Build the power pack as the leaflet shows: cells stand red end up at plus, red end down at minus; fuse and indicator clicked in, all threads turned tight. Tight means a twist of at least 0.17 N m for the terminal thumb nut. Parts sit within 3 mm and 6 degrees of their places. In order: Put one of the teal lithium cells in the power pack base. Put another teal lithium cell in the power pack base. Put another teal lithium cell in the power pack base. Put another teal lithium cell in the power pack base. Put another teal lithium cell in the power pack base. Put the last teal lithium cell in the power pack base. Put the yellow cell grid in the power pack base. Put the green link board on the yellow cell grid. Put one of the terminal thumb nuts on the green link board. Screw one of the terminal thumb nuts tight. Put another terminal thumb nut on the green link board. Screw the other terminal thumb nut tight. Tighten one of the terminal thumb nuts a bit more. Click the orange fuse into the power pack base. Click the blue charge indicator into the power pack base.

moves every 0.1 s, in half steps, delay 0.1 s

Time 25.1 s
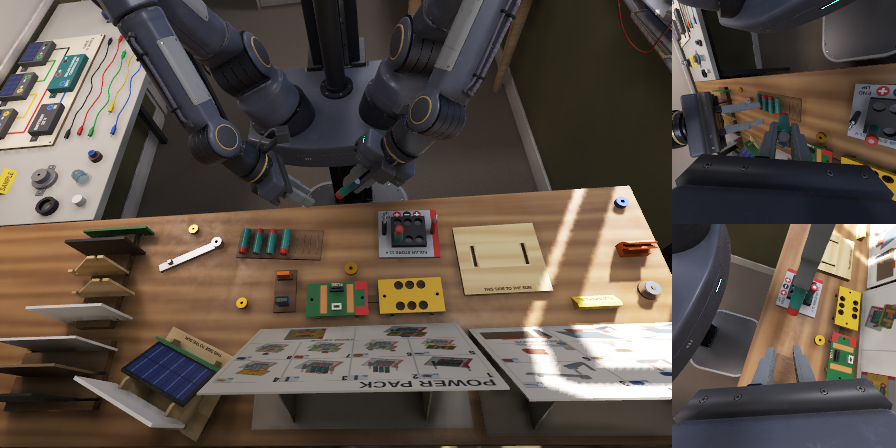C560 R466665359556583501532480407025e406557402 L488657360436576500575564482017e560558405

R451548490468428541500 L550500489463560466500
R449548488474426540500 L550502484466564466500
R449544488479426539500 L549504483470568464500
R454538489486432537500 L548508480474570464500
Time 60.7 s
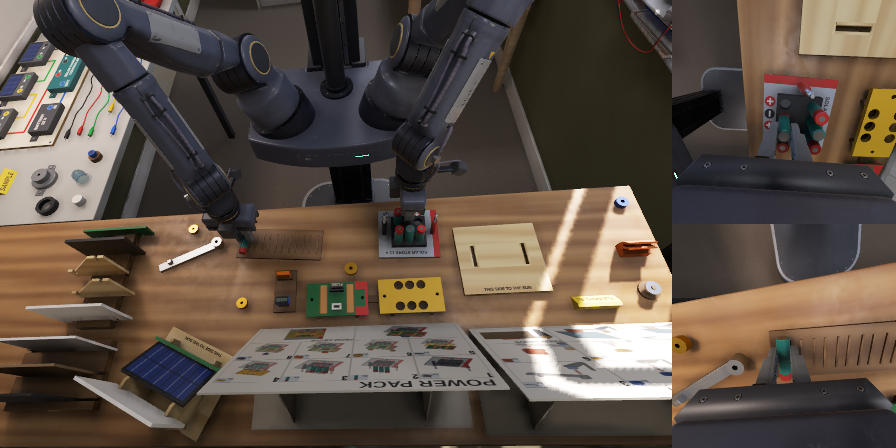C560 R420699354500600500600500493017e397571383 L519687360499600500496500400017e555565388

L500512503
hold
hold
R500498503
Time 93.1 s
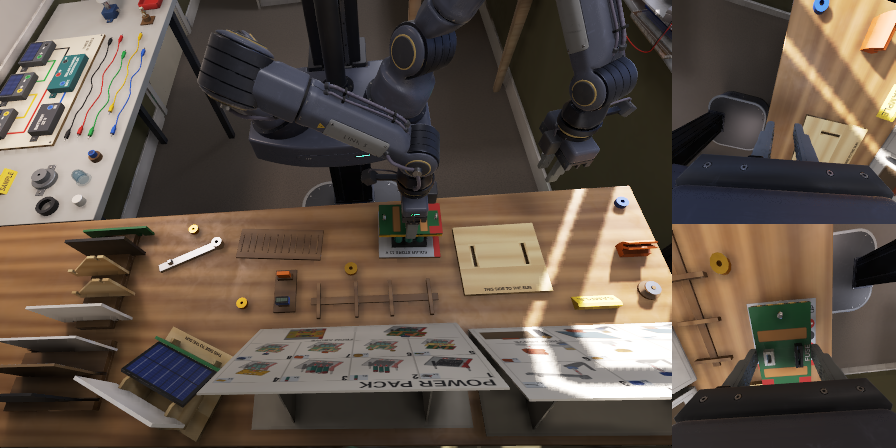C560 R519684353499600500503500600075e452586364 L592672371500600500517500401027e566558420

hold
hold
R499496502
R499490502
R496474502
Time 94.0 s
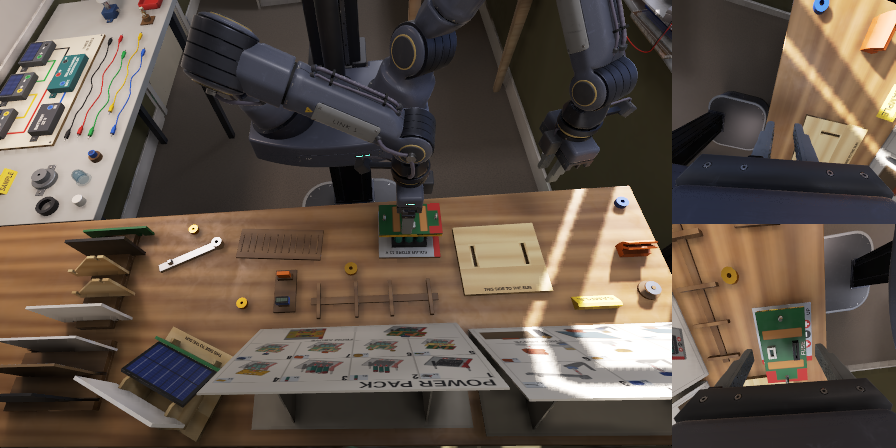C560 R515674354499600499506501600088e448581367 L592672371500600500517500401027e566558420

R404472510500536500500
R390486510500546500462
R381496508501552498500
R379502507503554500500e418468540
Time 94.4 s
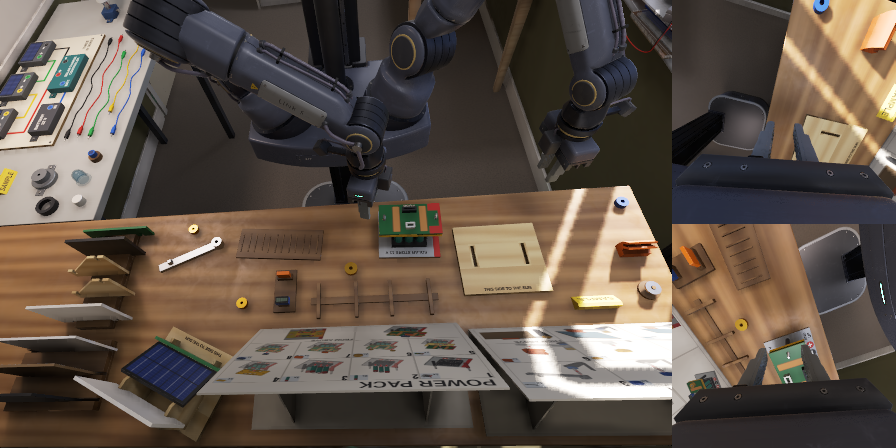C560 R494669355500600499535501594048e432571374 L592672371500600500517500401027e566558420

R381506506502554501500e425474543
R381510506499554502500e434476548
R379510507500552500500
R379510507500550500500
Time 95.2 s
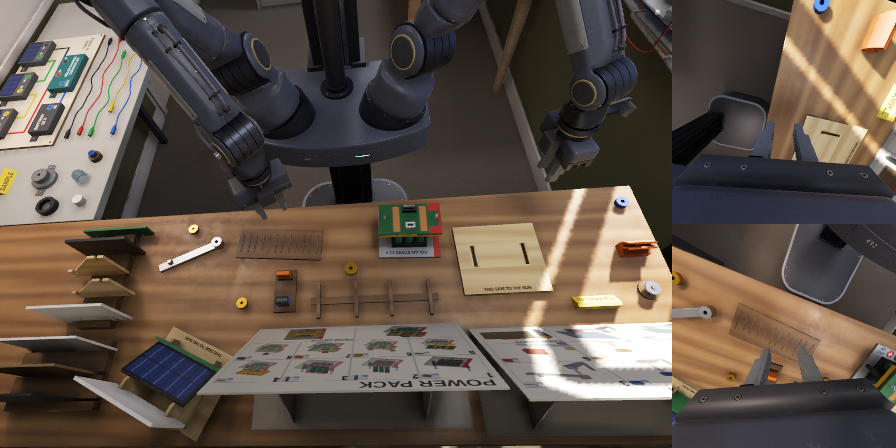C560 R441674357501600500592500539037e403560396 L592672371500600500517500401027e566558420

R383516512499550502500
R380520513499550502500
R385522514500548500500
R386528515500546500500
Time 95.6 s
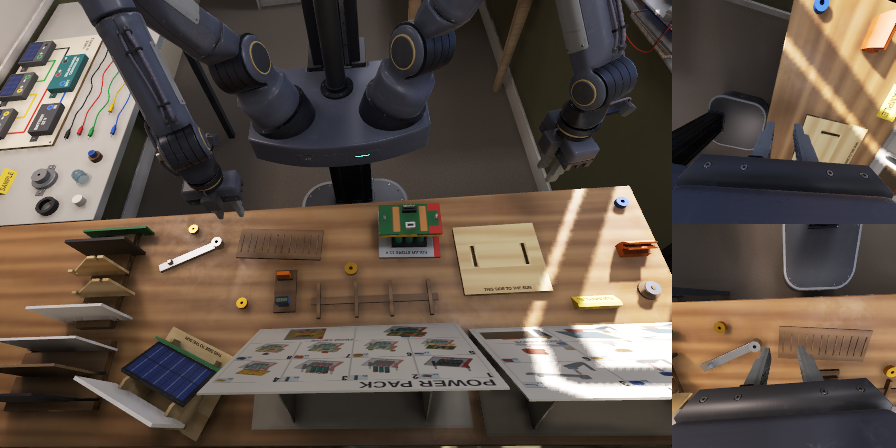C560 R415678359500600500600500502037e397559406 L592672371500600500517500401027e566558420

R385534516499546502500
R398536516500542503500
R414532514502536501500
R436526511500526500500
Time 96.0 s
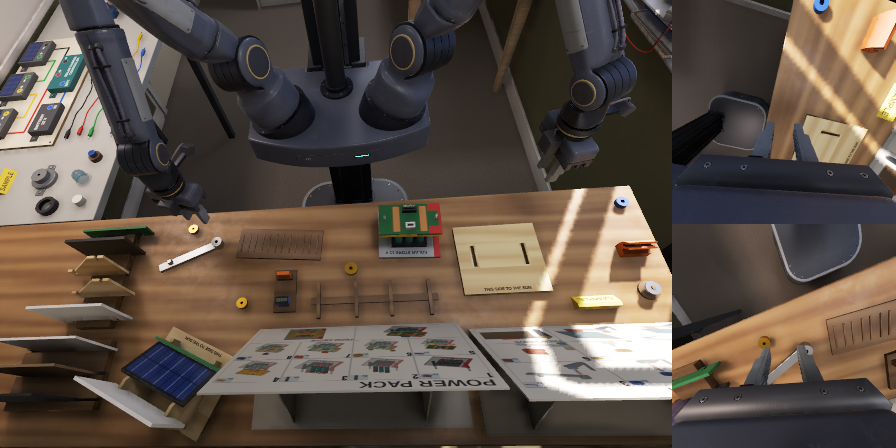C560 R392685362500600500595500469037e392561406 L592672371500600500517500401027e566558420

R459518510499516502500
R479508505499508502500
R493502503
hold
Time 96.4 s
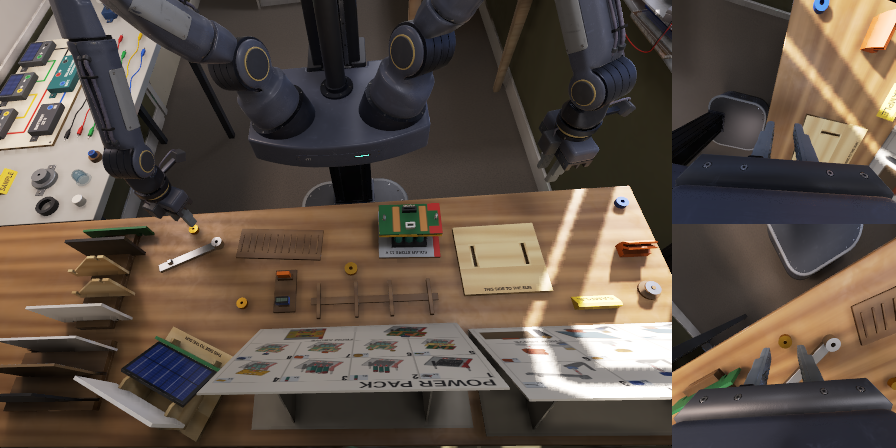C560 R384689364500600500591500458037e389564405 L592672371500600500517500401027e566558420

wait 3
R502500501
hold
hold
R502504501
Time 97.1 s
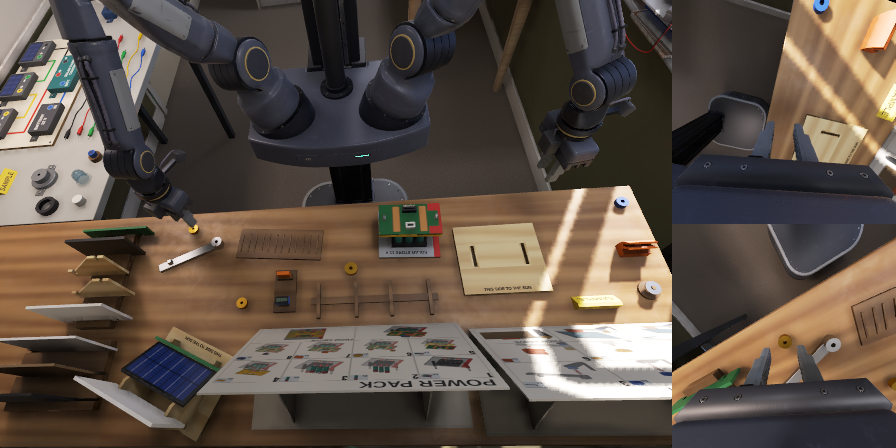C560 R384689364500600500591500458037e389564404 L592672371500600500517500401027e566558420

R502512501
R502522501500502500500
R502530501
R502534501
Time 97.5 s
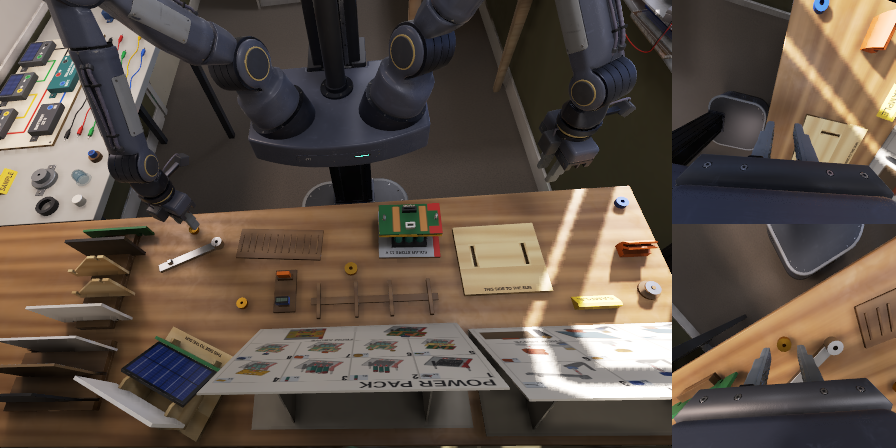C560 R384693363500600500591500458037e388565402 L592672371500600500517500401027e566558420

R499534502
R499528502
R500520503
R502512501
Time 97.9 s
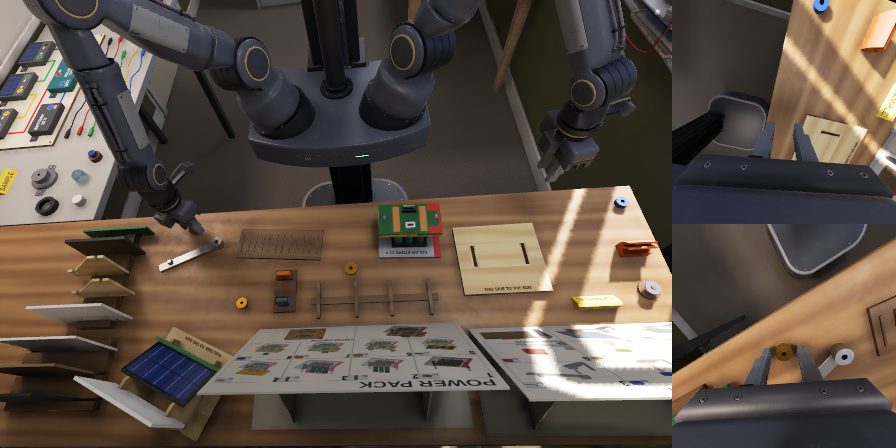C560 R384700363500600500591500457037e386569395 L592672371500600500517500401027e566558420

R500506500
R499502502
hold
hold
R502498501500500500463
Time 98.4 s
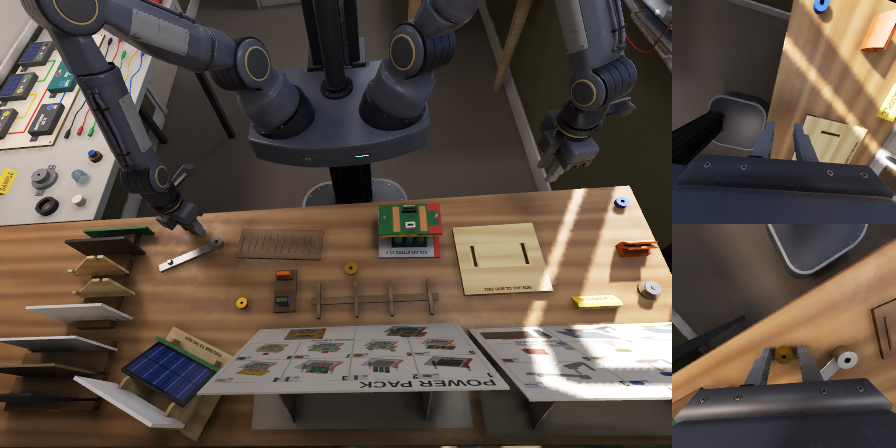C560 R384701363500600500591500458037e386571394 L592672371500600500517500401027e566558420

hold
hold
R499500502
hold
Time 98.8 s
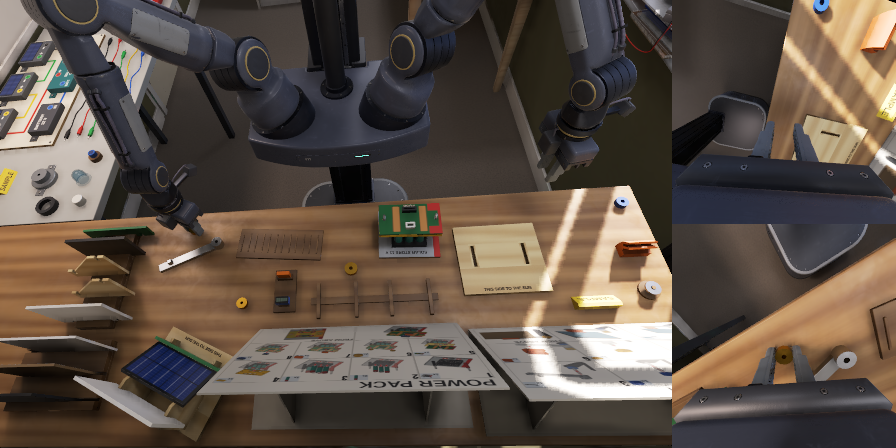C560 R385701363500600500591500458023e386571394 L592672371500600500517500401027e566558420

hold
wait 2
R499494502
R499484502
R504468501500496500500
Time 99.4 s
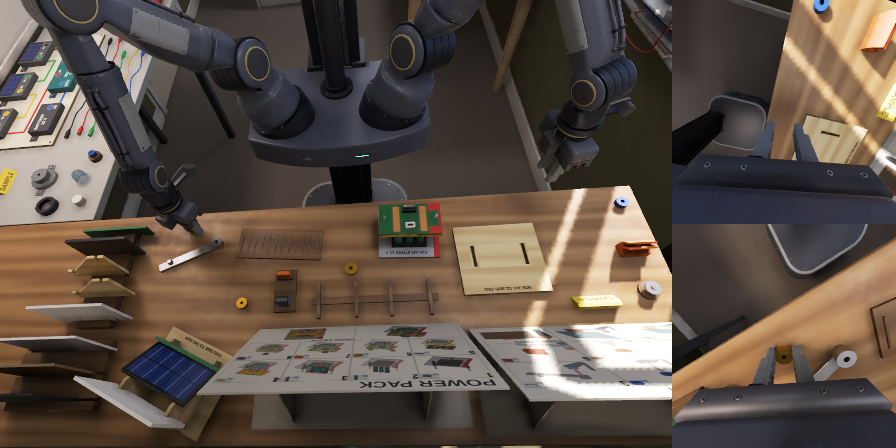C560 R384701363500600500591500457023e386570394 L592672371500600500517500401027e566558420

R510452500500490500500
R528436498500478500500
R550428492498462499500
R574432486500442500500
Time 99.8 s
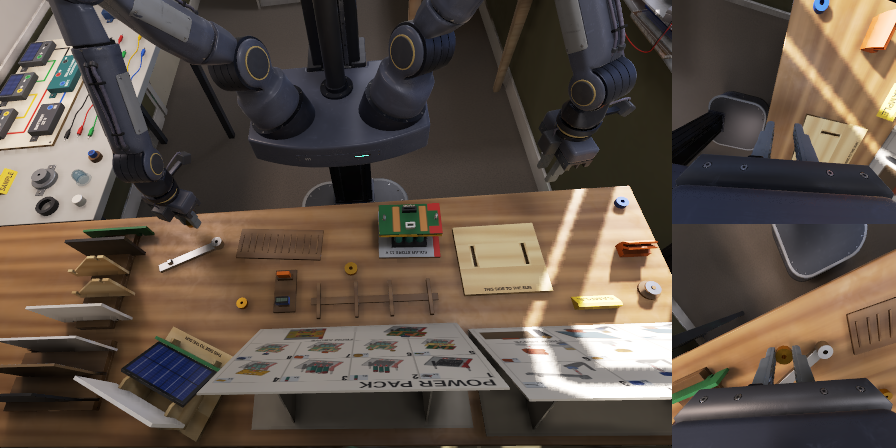C560 R389689363500600500595500470023e389564402 L592672371500600500517500401027e566558420

R594440486500426500500
R608452486500416500500e513488512
R616462489501414498500
R619470492501414498500
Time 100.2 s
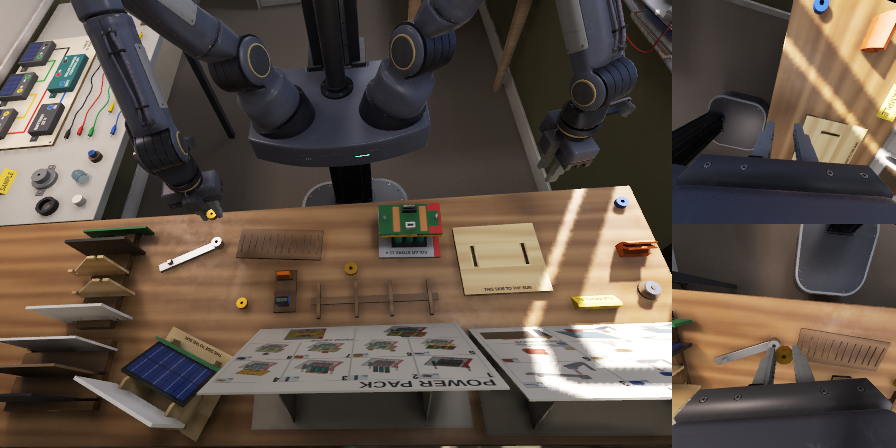C560 R410677359499600500596501526023e394559408 L592672371500600500517500401027e566558420

R619478494500414500500
R621484496498414499500
R623486497500414497500
R623486499501414498500
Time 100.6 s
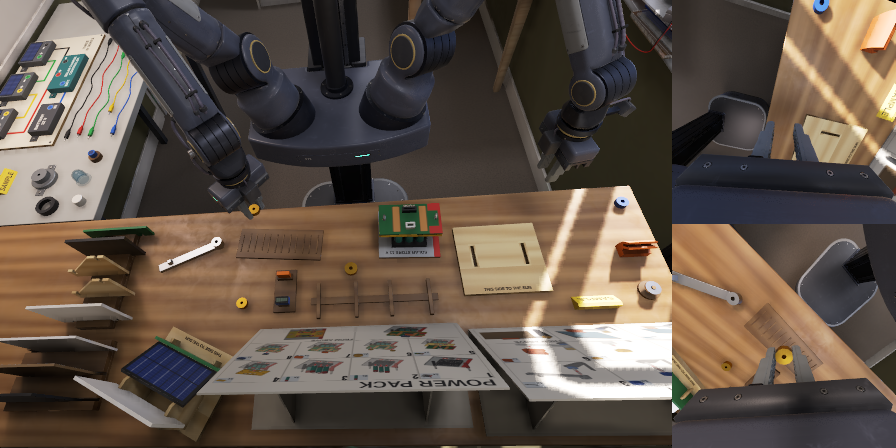C560 R437672357500600500560501580023e398560402 L592672371500600500517500401027e566558420

R624488502500414500500
R621488503498416499500
R621488503500416497500
R621486503501416498500
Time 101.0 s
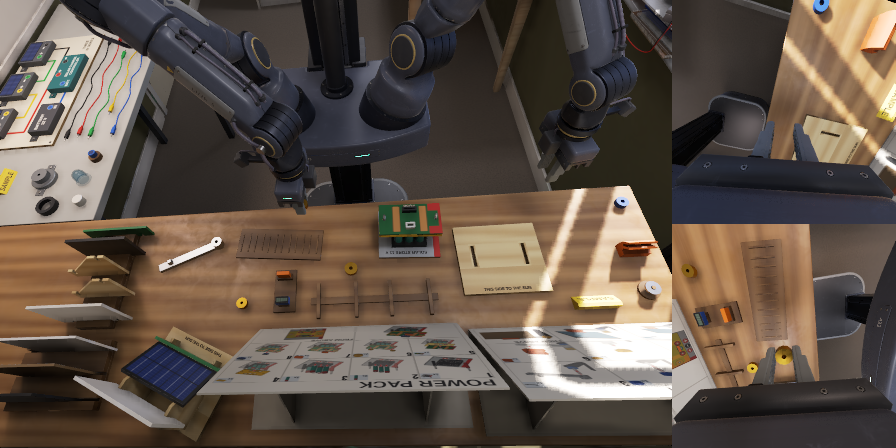C560 R465670358500600500498500600023e407564388 L592672371500600500517500401027e566558420

R622486501500414500500e563540432
R620488500498416499500e568544436
R619488499498416499500
R618490496498414499500
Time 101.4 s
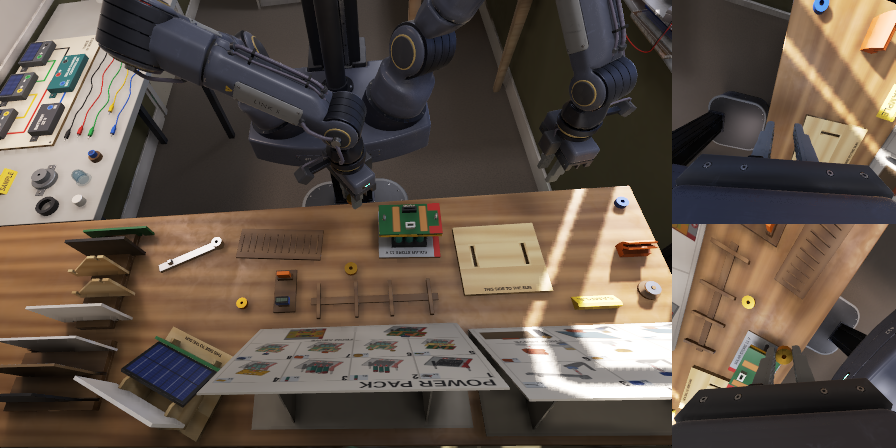C560 R492667357500600500437500578023e421572373 L592672371500600500517500401027e566558420

R619494494500414500500
R617500490501418498500
R614506485500420497500
R594512486498434499500
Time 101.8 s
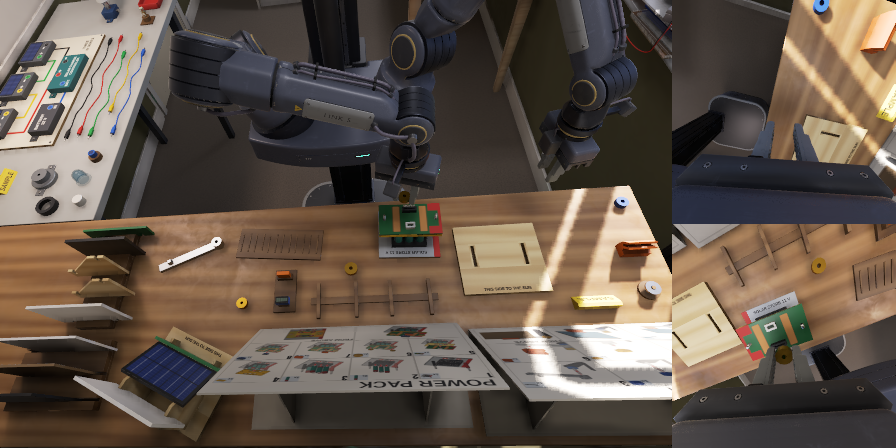C560 R519667355500600501403499524023e442584363 L592672371500600500517500401027e566557420

R571516489498450499500
R542514493498468499500
R520510497498484499500
R507504497
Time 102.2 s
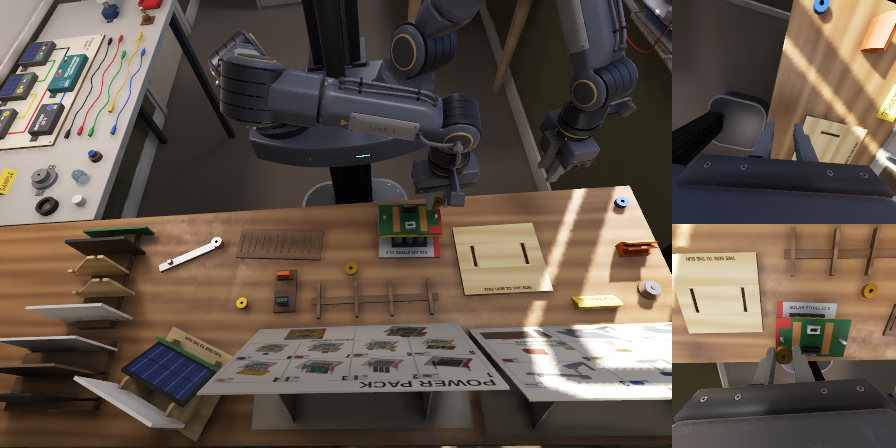C560 R533670353499600500400499490023e457593362 L592672371500600500517500401027e566557420

R500500500
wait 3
R496498502
hold
R496498502
R496498502500498500500
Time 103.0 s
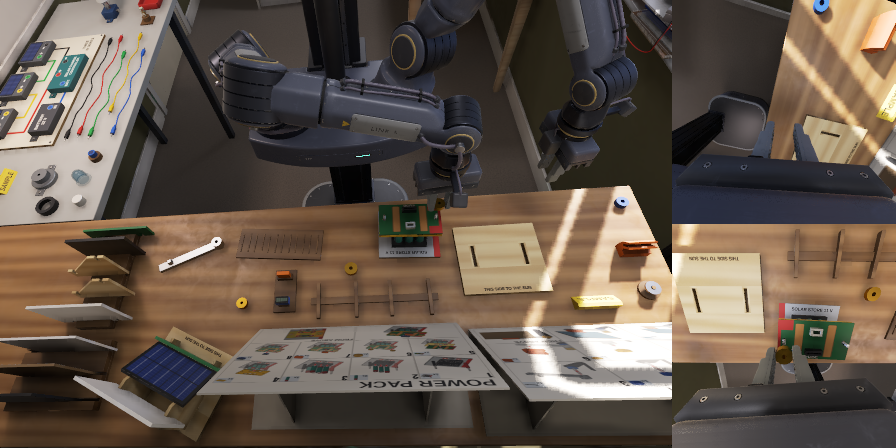C560 R533670353500600500401500490023e457594362 L592672371500600500517500401027e566557420

hold
hold
R498502503
R498508503
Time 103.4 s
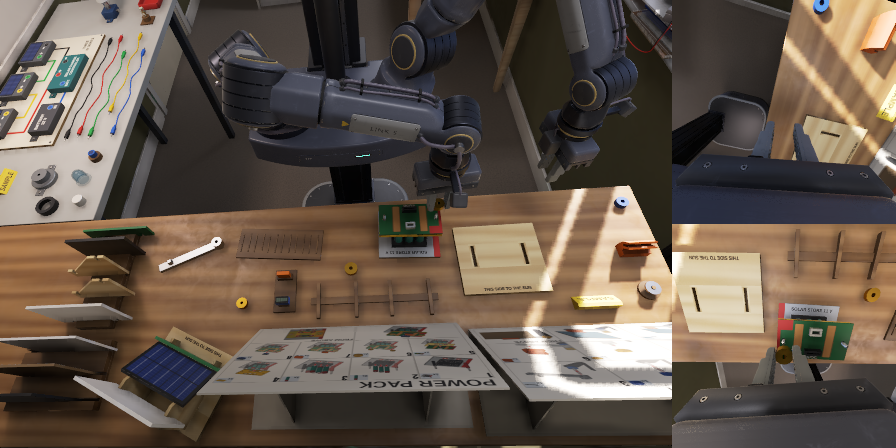C560 R533670353500600500401500489023e457594362 L592672371500600500517500401027e566557420

R497518500
R497522500
R499522502e501518491
R499520502
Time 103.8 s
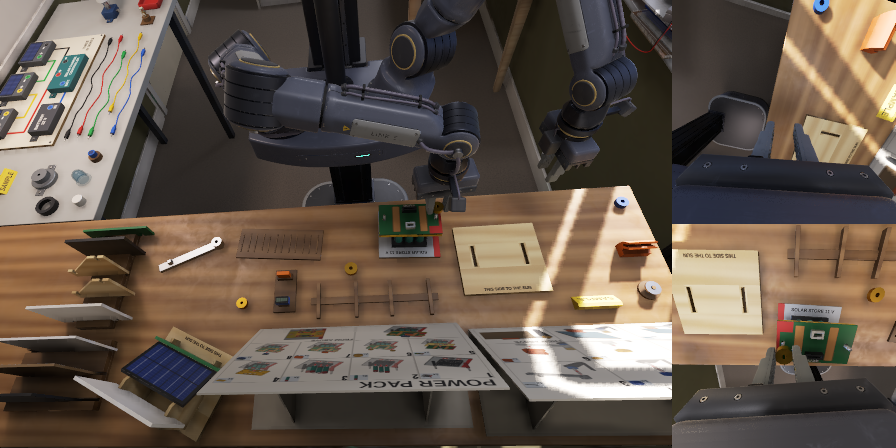C560 R533674353500600500401499489023e458595361 L592672371500600500517500401027e566557420

R497514500
R499506502
hold
hold
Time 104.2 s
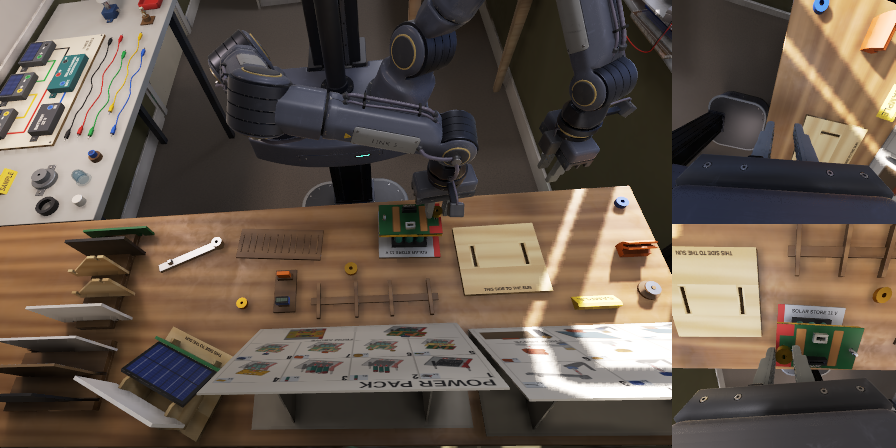C560 R533677353500600500401500489023e458598360 L592672371500600500517500401027e566557420

hold
R499500502
R499504502
R497508500
R496508502
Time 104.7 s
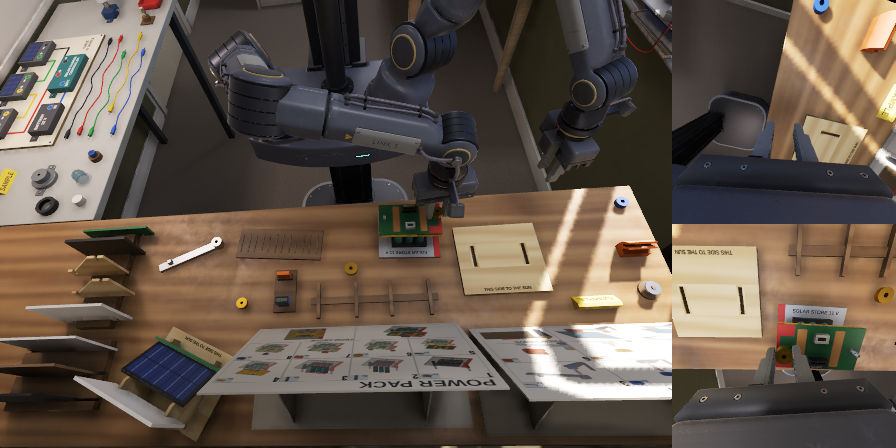C560 R533678353500600500401500489023e458598360 L592672371500600500517500401027e566557420

R496508502
R497508500
R497508500
R497508500
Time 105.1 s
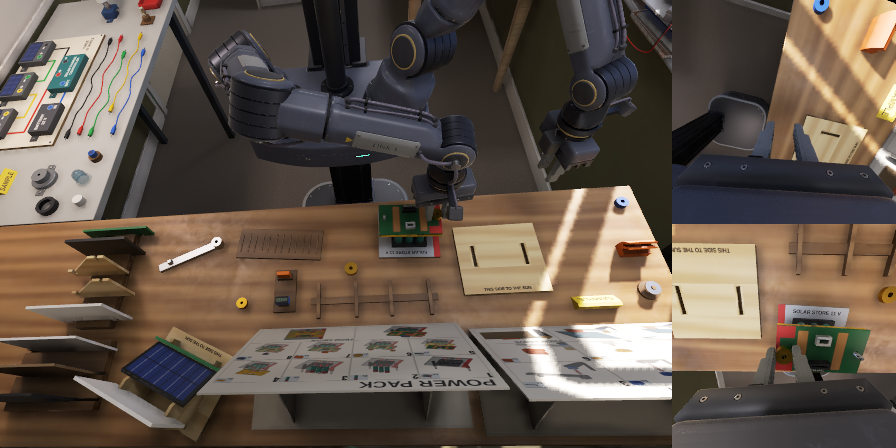C560 R533680353500600500401500489023e458599359 L592672371500600500517500401027e566557420

R496506502
R499498502
R498498503500500500500
hold
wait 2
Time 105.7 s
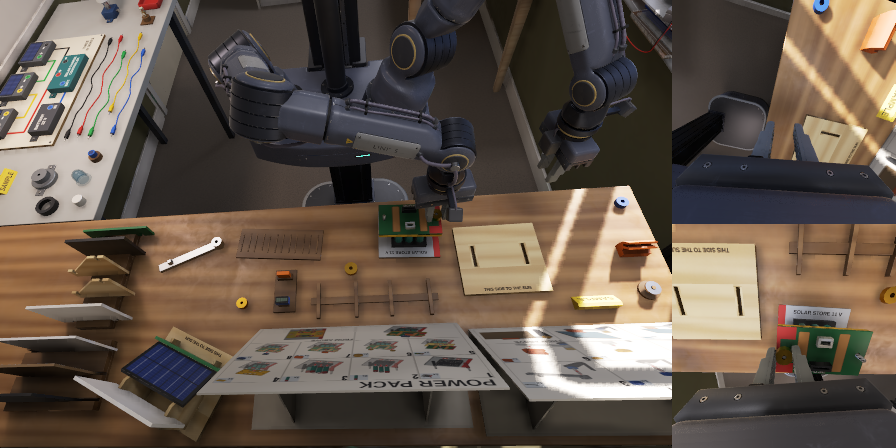C560 R533681353500600500401500489022e458599359 L592672371500600500517500401027e566557420

hold
R496498502500524500500
R496498502500552500500
R496498502500578500500
R496498502500600500500
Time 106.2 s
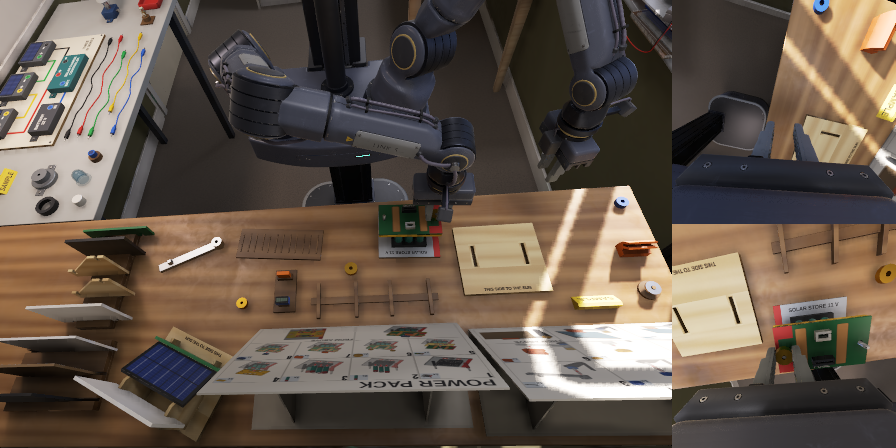C560 R533681353500600500401500515022e459598360 L592672371500600500517500401027e566557420

R496498502500610500500
R498498503500612500500e510484514
R498498503500612500500
R498498503500610500500
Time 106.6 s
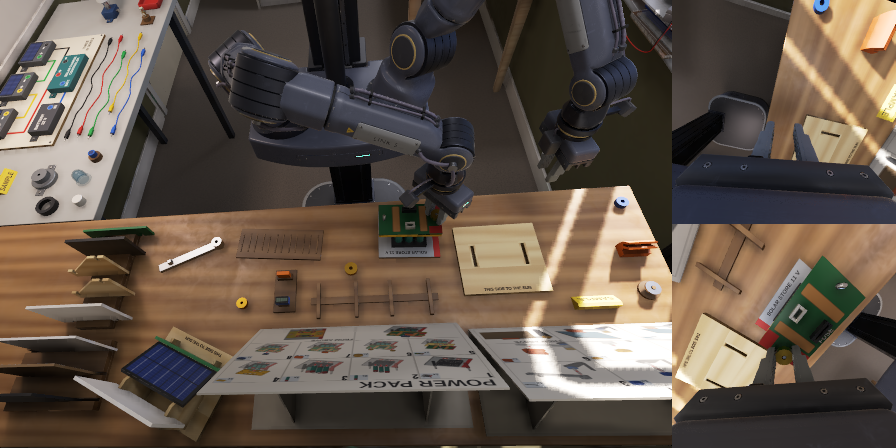C560 R533681353500600500436500577022e461593363 L592672371500600500517500401027e566558420

R498498503502610501500
R498498503502612501500
R498498503500612500500
R499500502500610500500e514486518
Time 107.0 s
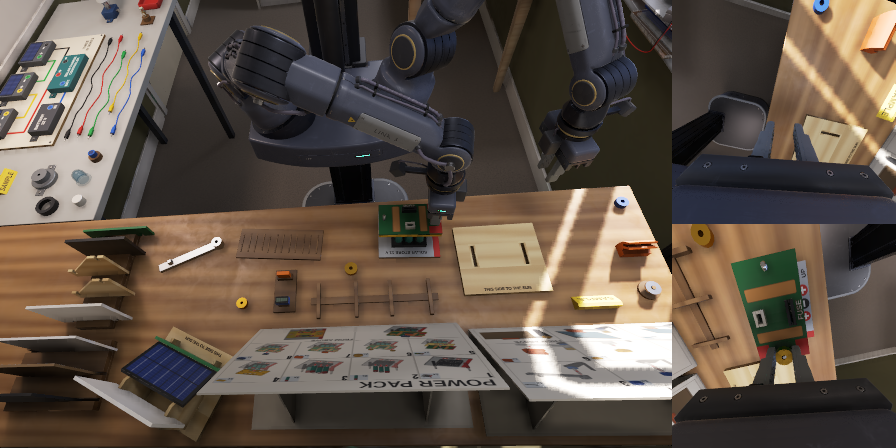C560 R533681353500600500525500597022e464589368 L592672371500600500517500401027e566558420

R499500502502612501500
R499500502500612500500
R499500502500612500500
R499500502500610500500
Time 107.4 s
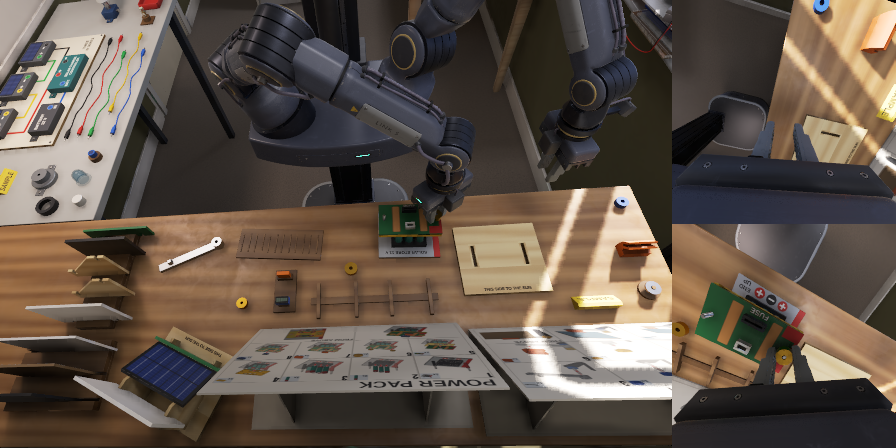C560 R533681353500600501589499546022e467585373 L592672371500600500517500401027e566558420

R497500500500612500500
R497500500502610501500
R497500500502612501500e520492524
R497500500499610502500
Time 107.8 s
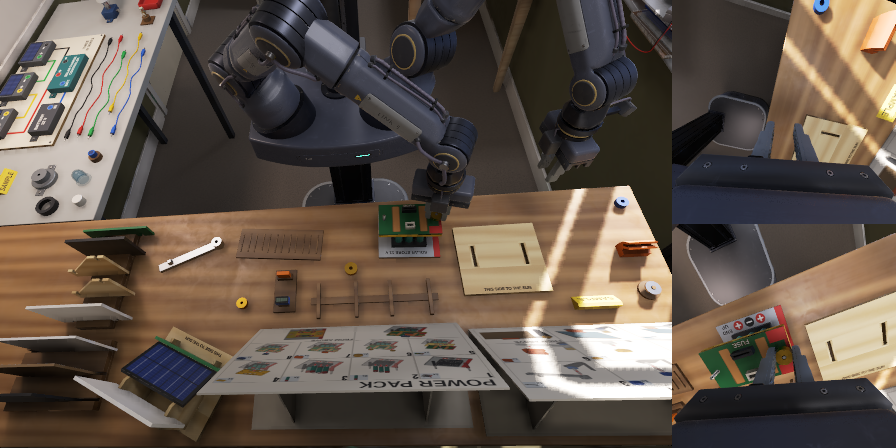C560 R533681353501600501593500463022e472581380 L592672371500600500517500401027e566558420

R497500500499610502500
R496500499499608502500
R496500499500588503500
R496500499502562501500
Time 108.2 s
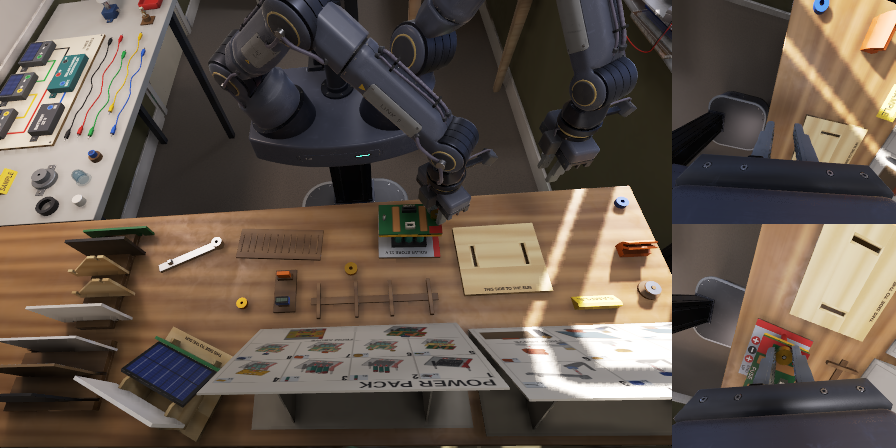C560 R534681353501600500545500411022e476579386 L592672371500600500517500401027e566557420

R496500499499532502500
R494500501499510502500
hold
hold
